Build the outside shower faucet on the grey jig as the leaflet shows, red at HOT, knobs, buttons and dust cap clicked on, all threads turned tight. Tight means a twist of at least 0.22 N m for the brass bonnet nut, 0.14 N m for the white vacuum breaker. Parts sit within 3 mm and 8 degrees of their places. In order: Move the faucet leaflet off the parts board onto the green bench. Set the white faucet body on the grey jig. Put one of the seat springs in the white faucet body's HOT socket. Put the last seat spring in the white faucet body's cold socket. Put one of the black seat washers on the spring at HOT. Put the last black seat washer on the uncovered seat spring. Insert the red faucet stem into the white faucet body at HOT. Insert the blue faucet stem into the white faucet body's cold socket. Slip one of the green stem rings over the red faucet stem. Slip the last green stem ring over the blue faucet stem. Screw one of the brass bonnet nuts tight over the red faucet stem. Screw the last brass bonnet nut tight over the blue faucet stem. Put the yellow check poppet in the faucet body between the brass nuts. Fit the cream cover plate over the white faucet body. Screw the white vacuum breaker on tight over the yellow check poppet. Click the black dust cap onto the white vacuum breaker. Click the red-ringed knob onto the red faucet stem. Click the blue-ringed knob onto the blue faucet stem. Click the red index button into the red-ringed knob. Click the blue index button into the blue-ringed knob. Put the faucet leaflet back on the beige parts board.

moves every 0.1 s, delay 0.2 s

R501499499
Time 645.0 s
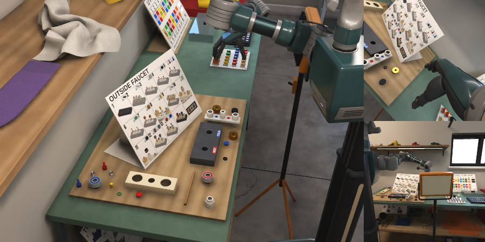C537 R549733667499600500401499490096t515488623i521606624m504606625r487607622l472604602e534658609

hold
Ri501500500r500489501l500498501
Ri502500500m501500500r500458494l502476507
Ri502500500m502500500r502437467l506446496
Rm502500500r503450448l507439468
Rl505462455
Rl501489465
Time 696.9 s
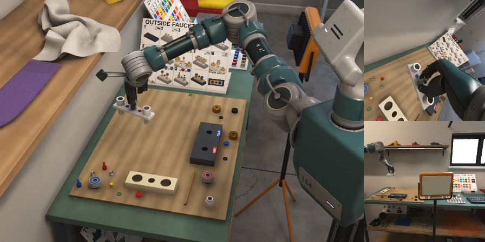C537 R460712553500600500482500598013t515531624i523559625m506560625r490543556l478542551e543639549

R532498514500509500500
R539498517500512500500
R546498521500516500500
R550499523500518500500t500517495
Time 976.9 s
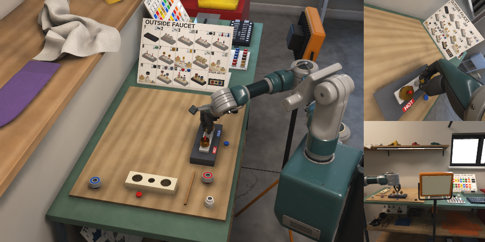C537 R523762583500600500470500595005t515536624i524557626m506554625r489543556l478542551e607711593

R500479499t500496500i500505499m500507500r500499504l501498502
R501479499t500498500i500504499l500499503
R501486499r500498507l501498506
Ri499500500l500499503
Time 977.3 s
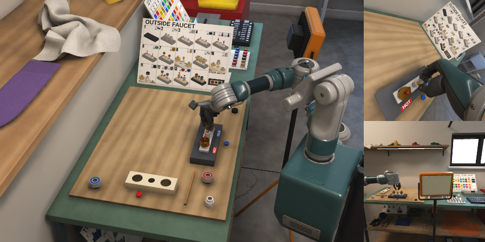C537 R523755583500600500469500595014t514532624i524561625m506561625r490542559l478541553e607709593

R500499499i500499500r500500503
Rr500500502l500500502
Rr500500502
hold
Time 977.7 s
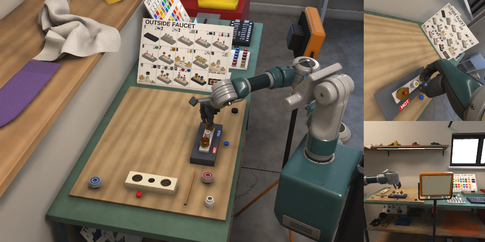C537 R523754583500600500469500595015t515532624i524561625m506562625r490541564l478540557e607708593

Rr500500502l501500501
Rl501500501
hold
R501498498l500499501
R501492498e502492500
R500484499e501484500
R500477499e501477500
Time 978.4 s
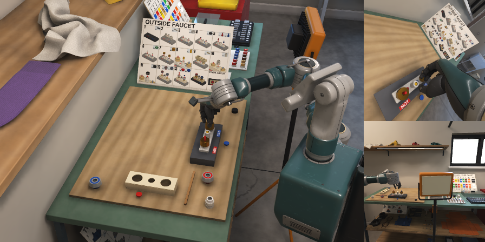C537 R523753583500600500469500595015t515532624i524561625m506562625r490540566l478539559e607707593

R500473498e501475500
R500470498e502473500
R500474498e501477500
R500477499e501479500
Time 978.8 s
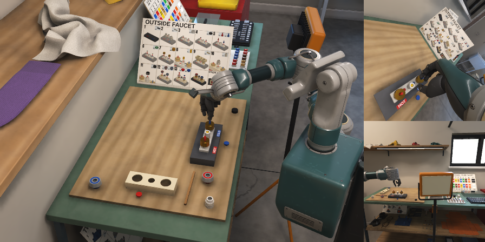C537 R523741583500600500469500595015t515532624i524561625m506562625r490540566l478539560e607697593

R500477499e501478500
R500476499e502478500
R501480498e502482500
R501483498e501485500
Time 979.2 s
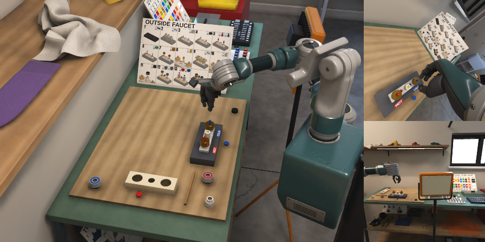C537 R523733584500600500469500595015t515532624i524561625m506562625r490540566l478539560e607688593

R501483498e501482500
R500484498e501480501
R500490498e501486500
hold
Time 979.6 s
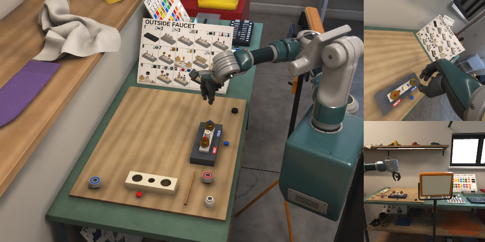C537 R523726583500600500470500595015t515532624i524561625m506562625r490540566l478539560e607681593

hold
hold
hold
hold
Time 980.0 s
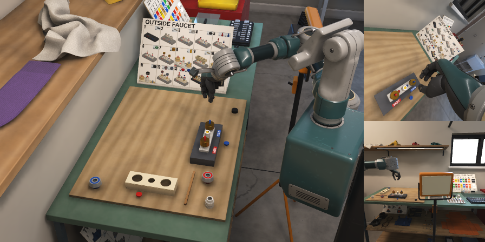C537 R523726583500600500469500595015t515532624i524561625m506562625r490540566l478539560e607679593

R496496493500501500500t500496500i500504500m500504500
R490495487500502500500t500491500i500510500m500509500
R481500478500504500500t501486500i500515500m500514500
R475509471500505500500t501483500i500517500m500516500
R470516465500507500500t500482500i500517500m500517500
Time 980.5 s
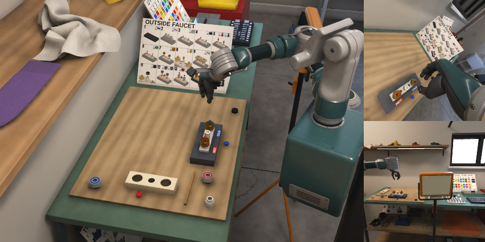C537 R519725579500600500472500596032t515524624i524571625m506570625r490540566l478539560e601679592

R468520462500508500500t500484500i500515500m500515500e446495487
R467521460500509500500t500490500e443484481
R466520460501510501500e442479475
R466521460501510501500e444485471
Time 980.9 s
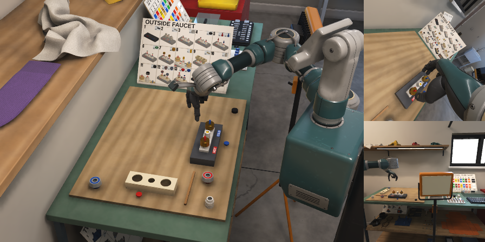C537 R506733565501600499483501598071t515504625i524590625m506590625r490540566l478539560e579677587

R466521460500510501500e446492467
R467521461500510500500e449509466
R467521461500511500500e453520465
R467523460500510500500e457524463
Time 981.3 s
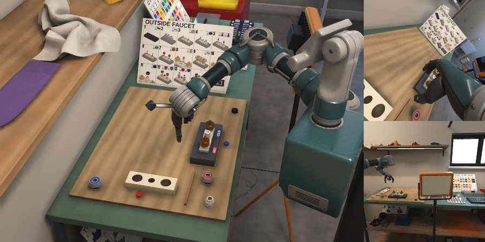C537 R493741549500600500497500600073t515502624i524591625m506591625r490540566l478539560e556674574

R467522461500510501500e460524460
R469522463501509501500
R472525468501508501500
R478528475500506501500
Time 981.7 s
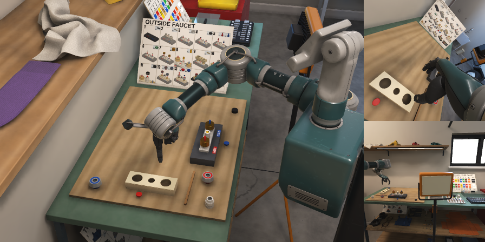C537 R479750534500600500512500599073t515502624i524591625m506591625r490540566l478539560e540683558

R484529483500505501500e485527473
R491529492500504501500e493531483
R496527498500503500500e499532490
R500522502500503500500e503527496
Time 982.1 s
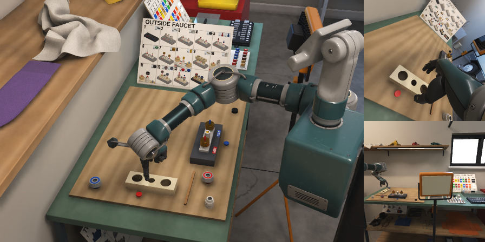C537 R472762526500600500520500598073t515502624i524591625m506591625r490540566l478539560e534694547

R502516502e501517497
R502509501e501509499
hold
hold
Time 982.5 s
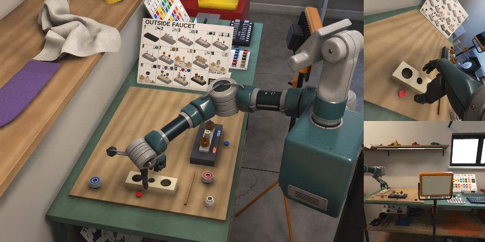C537 R472769527500600500522500597073t515502624i524591625m506591625r490540566l478539560e534701546

hold
hold
R502506502
R503513504
R503518504
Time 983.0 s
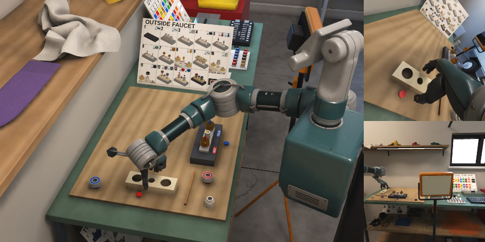C537 R472770527500600500522500598073t515502624i524591625m506591625r490540566l478539560e534702546

R502517503t500503500i500497500m500497500
R502514501t500505500i500494500m500495500
R502510500m500495500
R501505499t500505500i500495500m500495500
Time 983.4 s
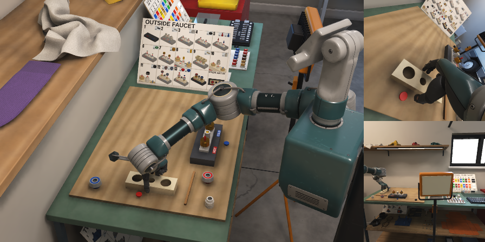C537 R473777529500600500522500597068t515505624i524588625m506588625r490540566l478539560e535705546

Rt500504500i500495500m500495500
Rt500504500i500495500m500495500
Rt500504500i500495500m500495500
Rt500504500i500495500m500495500
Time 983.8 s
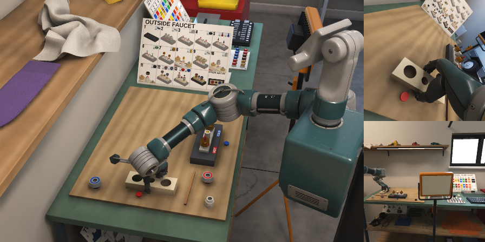C537 R473779529500600500522500597057t515510624i524582625m506582625r490540566l478539560e535706545

Rt500503500i499499500m500499500
Rt500510499i499497499m500497499r500500498l501501498
Rt501517498i499494499m500494498r500500497
Rt501518498i499492499m500492498l501501497
Rt501518498i499489499m500490498r500500497
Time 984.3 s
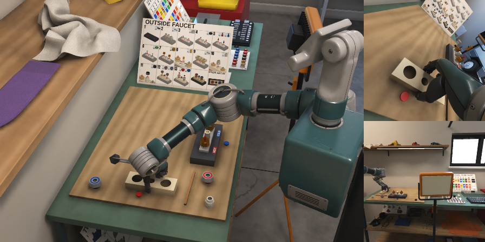C537 R473779529500600500522500597054t515512624i524580625m506581625r490540565l479539558e535706545

Rr500500497l501500498
Rr500500497l500500498
Rr500500497l500500498
R501494499500497500500
R501484499500492500500t501519498r500501497l500501498
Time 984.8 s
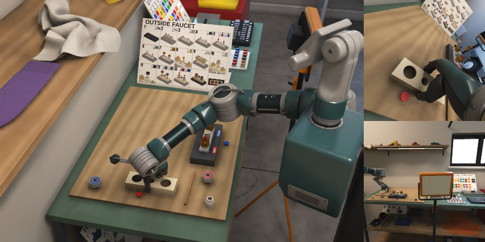C537 R473779529500600500522500597053t515512624i523580625m506580625r490540561l479540555e535706545

R501474500500487500500
R503470502500483500500
R506471504500481500500i500491499r500501498l500501498
R509474507500480500500
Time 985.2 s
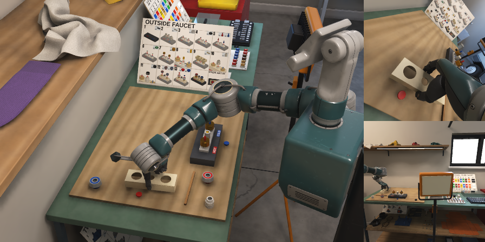C537 R473772529500600500510500600053t515512624i523579625m506580625r490541558l478541553e537700551

R510478509500480500500
R512482511500480500500r500501499
R514485512500480499500
R515488513500480499500
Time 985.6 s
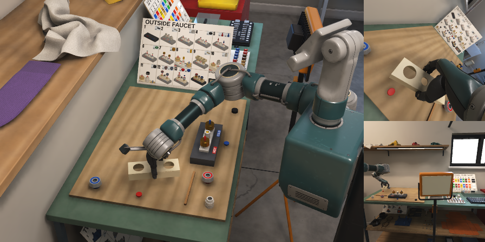C537 R476762533500600500482500598053t515512624i524579625m507580625r490542556l478542551e543691562

R515490513500480500500
R516492514500480500500
R516493514500480500500
R516495514500480499500
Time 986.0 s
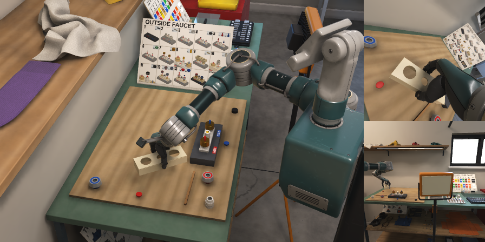C537 R482757539500600500455500589053t515512624i524579625m507580625r490543556l478542551e554685573

R516495514500480500500
R517495515500480500500
R517494515499480500500
R517495515500480499500
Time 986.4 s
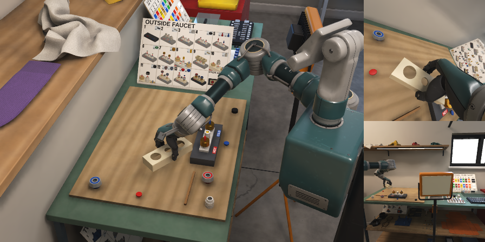C537 R489755545500600501432499573053t515512624i524579625m507580625r490543556l478542551e567682582

R518495515500480499500
R518494516500480500500
R520494518499480500500
R521494520499480500500
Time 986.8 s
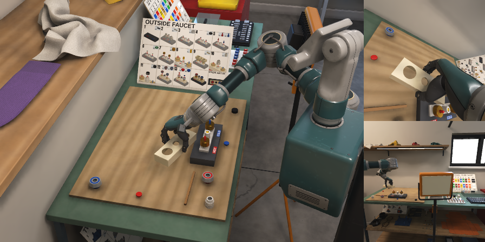C537 R495753552500600501414500551053t515512624i524579625m507580625r490543556l478542551e583680589

R524493523500482500500
R529492527500485500500
R534490531500490500500
R536489534
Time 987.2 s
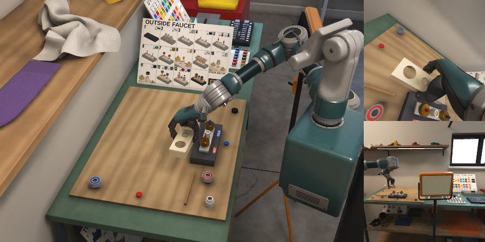C537 R504751561500600500404499527053t515512624i524579625m507580625r490543556l478542551e602678593

R535492532
R531495530500500499500
R524501525
R517508521
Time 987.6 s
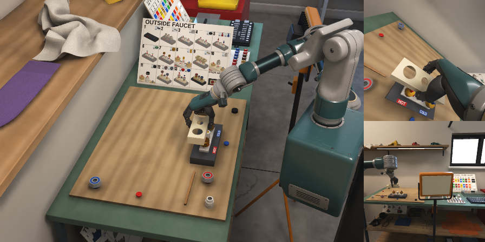C537 R518747575499600500402499521053t515512624i524579625m507580625r490543556l478542551e622679592

R510514514
R503515507
R499511501
R499506498
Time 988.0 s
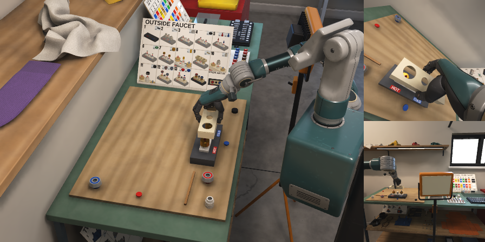C537 R524751584500600500402499521053t515512624i524579625m507580625r490543556l478542551e627681591

hold
hold
hold
hold
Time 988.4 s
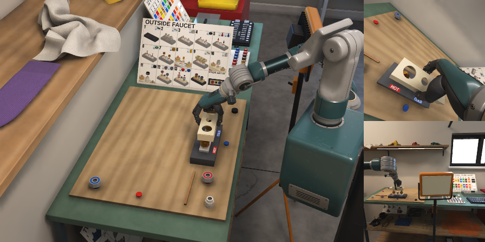C537 R523753584500600500402500520053t515512624i524579625m507580625r490543556l478542551e627681591

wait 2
R498500500
R496501502
R496503501499501501500
R498504499
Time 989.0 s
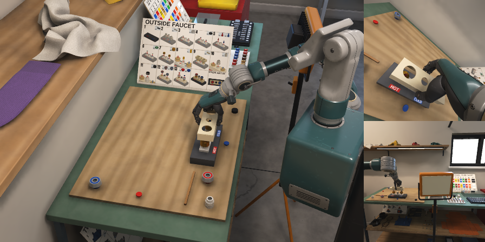C537 R523754585500600500402500521053t515512624i524579625m507580625r490543556l478542551e626681591

R500504499
R500503499
R500504498
R500506498e496498500
